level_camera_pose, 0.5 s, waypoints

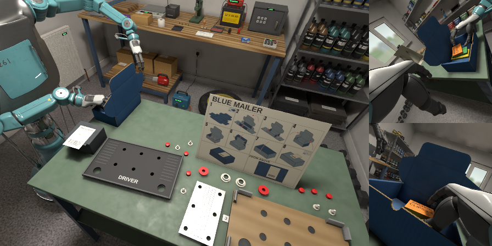R -327 664 753, 58 78 24, 82 -54 -20, 45, tips 15 17 124, 21 76 126, 5 77 125. L -237 579 1038, 8 98 -16, -47 18 87, 80, tips 15 1 124, 21 -94 126, 4 -94 126. Base. Camera 1540, 4 70 71, 100 -6 0
R418666438558578524582446480045t500500500i500500500m500500500 L441645510508598484453518587080t500500500i500500500m500500500 B500500500

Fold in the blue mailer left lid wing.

R417651438550584523587453482046t500499500 L453644498487596475434510575080
